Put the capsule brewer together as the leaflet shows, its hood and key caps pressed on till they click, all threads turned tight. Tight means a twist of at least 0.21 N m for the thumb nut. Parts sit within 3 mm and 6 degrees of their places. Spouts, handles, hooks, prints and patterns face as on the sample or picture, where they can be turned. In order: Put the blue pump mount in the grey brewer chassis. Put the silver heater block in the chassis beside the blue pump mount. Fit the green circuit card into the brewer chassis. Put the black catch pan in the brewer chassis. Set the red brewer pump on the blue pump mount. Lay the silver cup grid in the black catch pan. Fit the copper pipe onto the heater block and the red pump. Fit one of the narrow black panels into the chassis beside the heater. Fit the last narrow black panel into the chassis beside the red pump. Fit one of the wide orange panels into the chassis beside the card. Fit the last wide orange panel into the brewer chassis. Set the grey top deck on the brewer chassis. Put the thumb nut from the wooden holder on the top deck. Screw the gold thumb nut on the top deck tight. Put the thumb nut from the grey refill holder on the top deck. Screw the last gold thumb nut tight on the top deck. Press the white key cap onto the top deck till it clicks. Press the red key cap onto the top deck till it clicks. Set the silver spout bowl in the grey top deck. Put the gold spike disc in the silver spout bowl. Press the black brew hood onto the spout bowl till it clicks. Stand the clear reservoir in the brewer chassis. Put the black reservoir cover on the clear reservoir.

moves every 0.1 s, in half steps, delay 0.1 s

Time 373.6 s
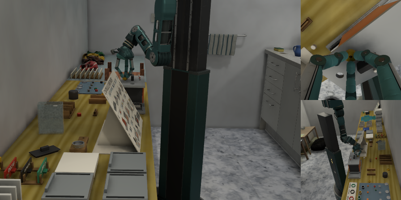C516 R471604754500600500593500537014t500485652i513508652m487508652e517569707

R500510500499608498500i500500501m500500501
R500508500499610498500
R500504500500602500500t500500501
R500504500503566501500
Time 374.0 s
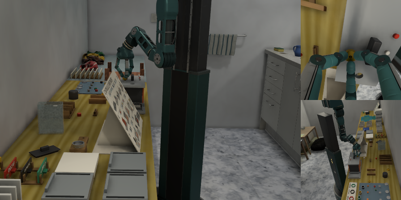C516 R471604754501600499593499464014t500484652i513508652m487507652e523570699

hold
hold
hold
R500498500500458500500m499501500
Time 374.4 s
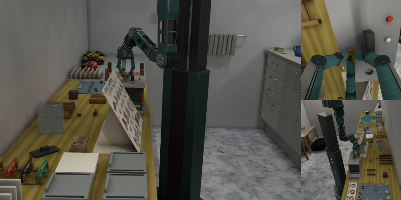C516 R471604754500600500580500440014t500485653i513508653m487507653e525569697

R500492500500416500500
R499492503500398500500
R499496503500394500500
R499506503501392502500m501500500
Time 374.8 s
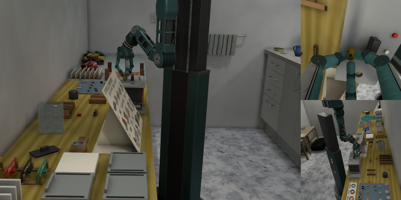C516 R471603754501600499599499485015t500484653i513508653m486508653e521570700

R501512502501408502500
R500512500500482500500
R499514498497560499500
R499514496497600499500i502501501
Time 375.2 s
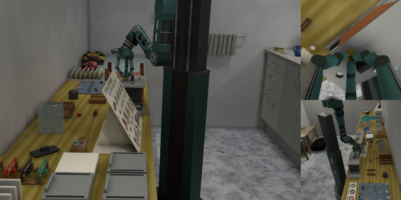C516 R471604755500600501593500537013t500485653i512507651m486508653e518569707

R499512496500608500500
R499510496500608500500t500499500i502501502
R499506498500594500500i503501502
R497498499500522500500
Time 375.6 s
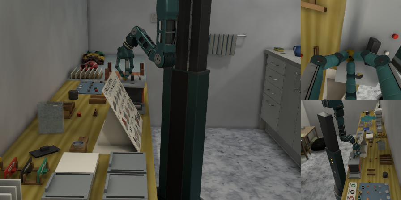C516 R471604754500600500593500464013t500485653i512507651m486508653e523570698

R497492499500444500500
R500494500500404500500i503502502
R501498502501396502500i500500501
R499506503501394502500i499499500
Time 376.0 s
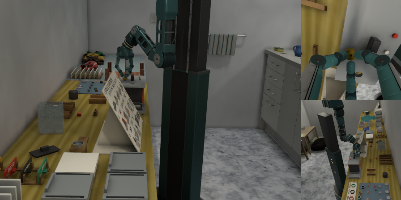C516 R471603754501600500599499485015t500484653i514508653m487508653e521570700

R499512503500408500500i498499499
R498512501500480500500
R500512500498560501500t500501500
R499512498500600500500
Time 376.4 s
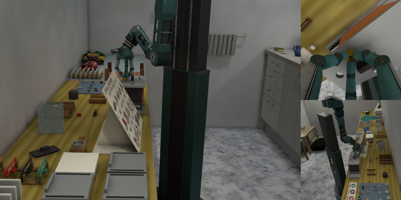C516 R471604754500600500593500537015t500484652i514508653m486508652e517569707

R499512498499608498500
R499508498500610500500
R500504500500596500500
R500498500500522500500
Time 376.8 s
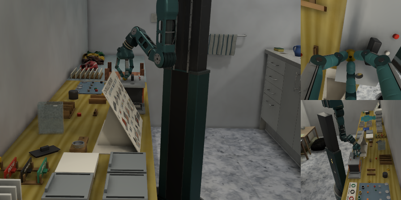C516 R471604754500600499593500464015t500485652i514508653m486508652e523570698

R500492500502442499500i499499499
R500492500503404501500
R501496502501396502500
R499506503500394500500i501500501
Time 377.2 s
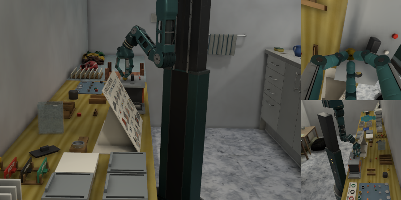C516 R471603754501600500599499485013t500485653i513507652m487508653e521570700

R499512503500408500500
R498512501500482500500
R499512498498560501500
R499512496498600501500t500499500
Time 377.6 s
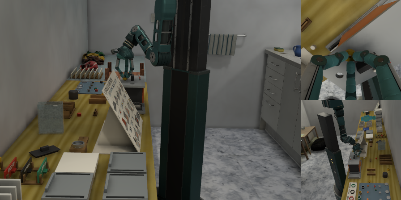C516 R471604755500600501593500537012t500485652i511506651m487508653e517569707

R499512496500608500500i503502502
R499510496499608498500i504502502
R497504499500594500500
R497498499501522502500i504503503
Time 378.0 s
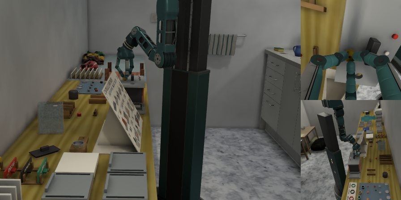C516 R471604754501600500594499465012t500485652i511507651m487508653e523570698

R499492498501444502500
R501492502500404500500i504502502
R499498503500396500500i501501500
R499506503501394502500i499499499
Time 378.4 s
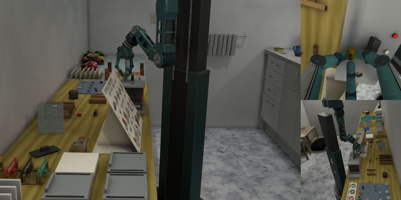C516 R471603754501600500599499485015t500485652i515509654m487508653e521570700

R499512503501408502500i498499499
R501512502500482500500
R500512500499560498500
R499512498500600500500
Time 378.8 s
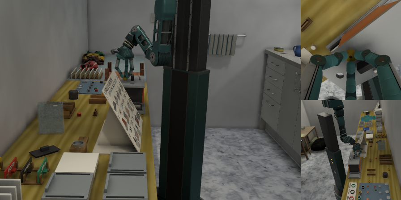C516 R471604754500600500593500537015t500485652i514508653m486508652e518569707

R499510498500608500500i499499499
R500508500500608500500
R500504500500594500500
R500498500500522500500i498499500
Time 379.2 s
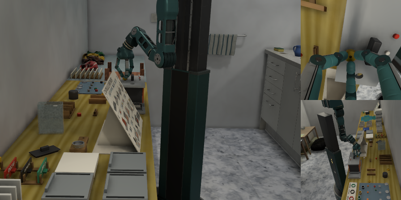C516 R471604754500600499594499465015t500484652i514508652m487508652e523570698

R500492500502444499500i499499500
R501492502503404501500t500501500
R499496503501396502500
R499504503500394500500i501500500
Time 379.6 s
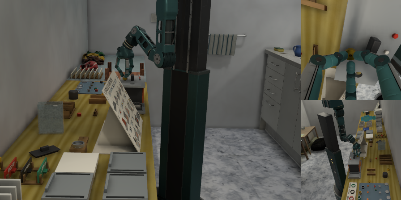C516 R471603754501600500599499485014t500485652i513507652m487508653e522570700

R499512503500408500500
R498514501500482500500t500499500
R499512498498560501500
R501512496500600500500i502501502
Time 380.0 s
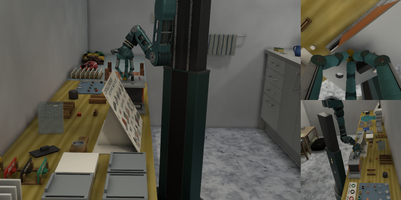C516 R471604755500600500593500537013t500485652i512507651m486508653e517569707

R499512496500608500500
R499508496500608500500i503502503
R499506498500602500500t500499501
R497504499501566502500
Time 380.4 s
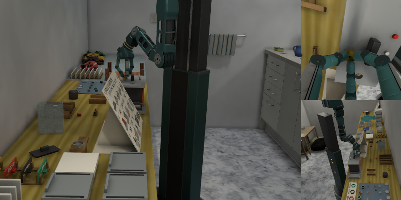C516 R471604754500600500594500465013t500485652i512507651m487508653e523570698

R497504499501526502500i504502503
Rt500501500
R500506500
R500506500500494500500i504502503
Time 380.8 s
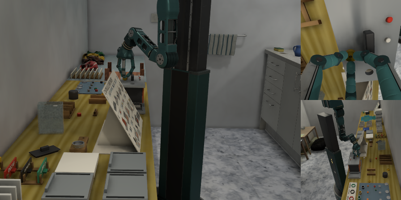C516 R471604754500600500580500440014t500484653i512507652m486508653e525569697

R499500498500458500500
R499494498500420500500i505503503
R501494502500400500500
R499498504501394502500i501501500
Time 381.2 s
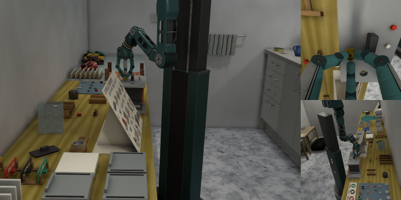C516 R471603754501600500594499466015t500485653i514508654m487508653e523570698

R499506503499394503500i498499498
R500512500498408501500i497498498
R500512500500482500500
R500512500500560500500
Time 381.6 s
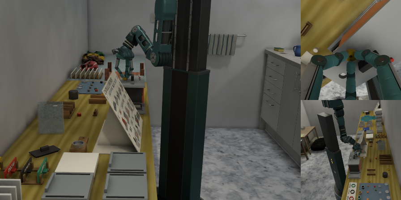C516 R471604754500600500592500539015t500485653i514508653m487508653e517570707

R500512500499600498500t500499500
R500510500499608498500
R500508500500610500500
R500504500500594500500i498499499
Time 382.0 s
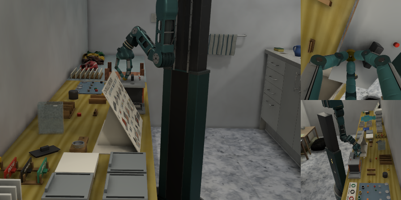C516 R471604754500600500599499483015t500485652i514508653m486508653e521570700

R500496500502522499500
R500492500502444499500
R501492502501404502500
R501496502501394502500i500500501
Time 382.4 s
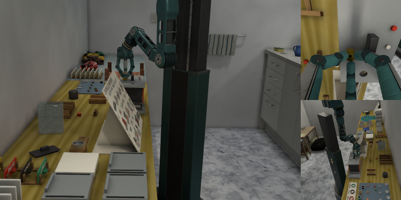C516 R471603754501600499594499466014t500485652i513507652m487508653e523570699

R499504503501394502500
R498512501500408500500i501500500
R498514501500482500500
R499514498498560501500
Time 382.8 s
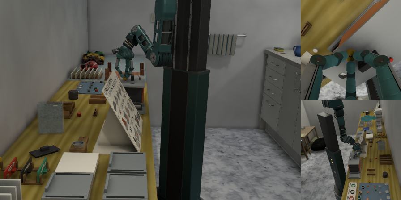C516 R471604754500600501592500539013t500485652i512507652m487508653e517569707

R501512496498600501500
R499512496499608498500i502501502
R499508496499610498500i503501502
R499504498500594500500i503502503
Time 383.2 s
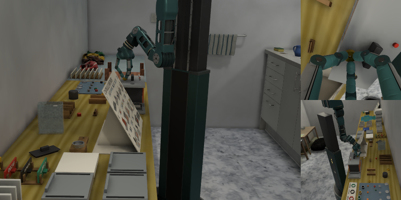C516 R471604754500600500599500483013t500485652i512507651m486508653e521570700

R499498498501520502500
R499492498501444502500
R500492500500404500500i503502502
R499496503500396500500i501500500
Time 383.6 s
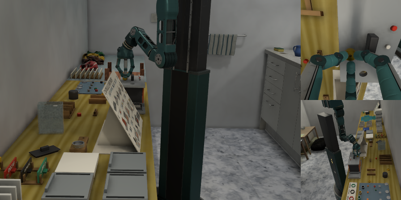C516 R471603754500600499594499467015t500485652i514508653m487508653e523570698

R499506503501394502500i499499499
R499514503501408502500
R498512501500482500500
R500510500500560500500
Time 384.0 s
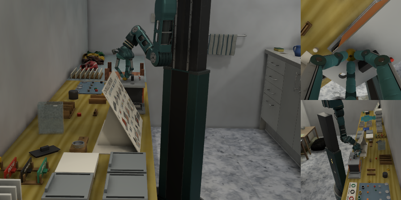C516 R471604754500600500592500540015t500485652i514508653m487508653e517570707

R499512498500600500500
R499510498500608500500
R500508500500610500500
R500504500500594500500
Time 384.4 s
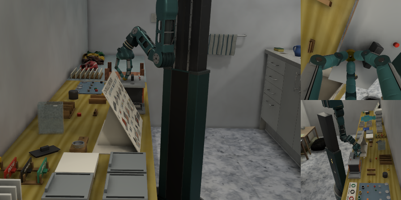C516 R471604754500600500599500483015t500485652i514508652m486508652e522570700

R500496500500522500500
R500490500500444500500
R501492502503404501500
R499498503503394501500
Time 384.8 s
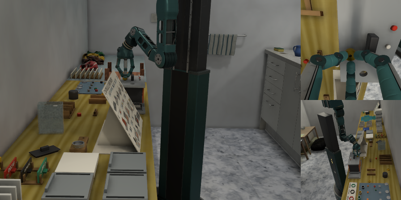C516 R471603754501600499594499466014t500484652i514508653m487508653e523570699

R499506503500394500500
R499510503500408500500
R498512501498482501500
R500510500498560501500
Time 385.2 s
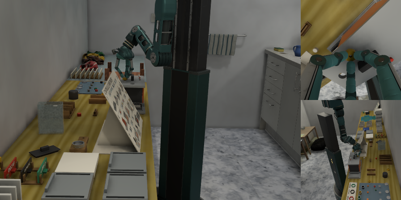C516 R471604754500600500592499539014t500484652i513508653m487508653e517570707

R501512497500600500500
R501510497502608499500
R499508498499608498500
R500504500500594500500
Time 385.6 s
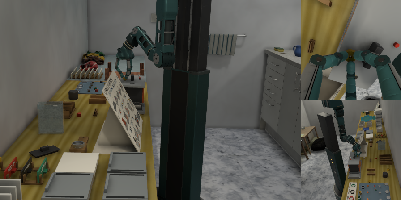C516 R471604754500600500599500483014t500484652i513508652m487508652e522570700

R500496500501522502500
R500490500502444499500
R499492503502404499500
R499498503501396502500
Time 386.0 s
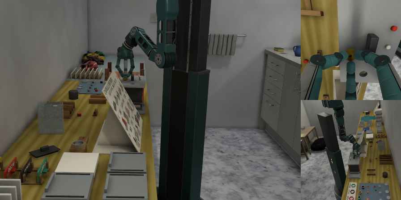C516 R471603754501600499594499467014t500484652i514508653m487508653e523570698

R499506503501394502500
R500512500500408500500
R500512500500482500500
R500510500498560501500
